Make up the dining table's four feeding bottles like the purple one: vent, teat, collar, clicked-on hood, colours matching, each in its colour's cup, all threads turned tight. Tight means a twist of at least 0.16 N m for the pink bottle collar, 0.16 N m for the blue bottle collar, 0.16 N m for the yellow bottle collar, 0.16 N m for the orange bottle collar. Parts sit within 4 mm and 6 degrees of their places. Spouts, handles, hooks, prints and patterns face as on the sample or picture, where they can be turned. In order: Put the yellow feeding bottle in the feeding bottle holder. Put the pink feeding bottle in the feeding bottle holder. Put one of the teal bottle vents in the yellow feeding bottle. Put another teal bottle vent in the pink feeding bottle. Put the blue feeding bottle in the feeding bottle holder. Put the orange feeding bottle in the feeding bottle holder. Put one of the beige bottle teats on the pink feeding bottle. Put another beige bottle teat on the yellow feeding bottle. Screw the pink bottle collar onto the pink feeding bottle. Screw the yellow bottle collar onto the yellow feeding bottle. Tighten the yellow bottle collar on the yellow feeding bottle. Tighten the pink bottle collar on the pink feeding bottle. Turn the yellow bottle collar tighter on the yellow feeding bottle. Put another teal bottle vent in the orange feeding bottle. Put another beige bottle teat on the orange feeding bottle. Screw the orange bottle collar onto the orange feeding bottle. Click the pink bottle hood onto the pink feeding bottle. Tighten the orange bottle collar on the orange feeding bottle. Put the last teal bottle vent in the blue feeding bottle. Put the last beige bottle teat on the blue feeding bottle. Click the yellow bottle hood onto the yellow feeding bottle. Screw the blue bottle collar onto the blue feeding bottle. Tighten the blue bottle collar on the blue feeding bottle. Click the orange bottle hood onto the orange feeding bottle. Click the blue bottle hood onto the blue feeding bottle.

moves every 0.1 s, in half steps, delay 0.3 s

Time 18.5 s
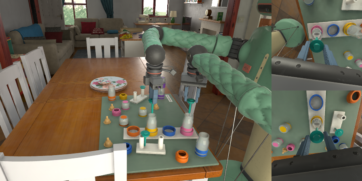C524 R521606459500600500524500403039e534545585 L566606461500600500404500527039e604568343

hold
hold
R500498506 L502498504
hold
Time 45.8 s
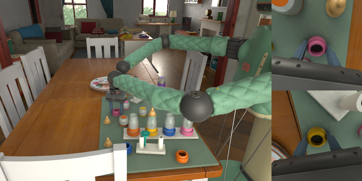C524 R481650561500600500525500403053e563567654 L474650507500600500404500527052e560586415

R502492498500490500500 L520464490500494500500
R504482494500482500500 L536450482500494500500
R508464482500480500500 L562446468500494500500
R514450468500478500500 L584452458500494500500
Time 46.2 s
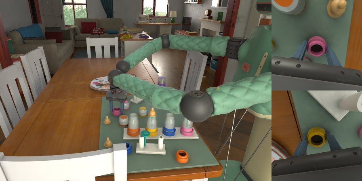C524 R481650561500600500526500404053e563567654 L475648507500600500403500524052e560586414

R524444442500478500500 L594454452500494500500
R534448422500478500500e468484460 L594456454500494498500
R538454412500478500500 L594454454500492498500
R538456410500478500500 L594454454500492498500
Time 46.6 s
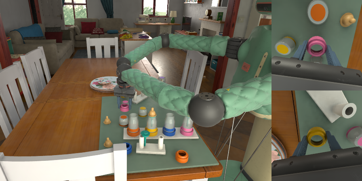C524 R482643556500600500541500409053e562565653 L488638500499600500402499520052e564582400

R540460408500478500500 L594454454500494498500
R538458408500478500500e460488438 L594456454500494498500
R538460408500478500500e462482438 L594456454500494498500
R540460406500478500500 L594454454500494498500
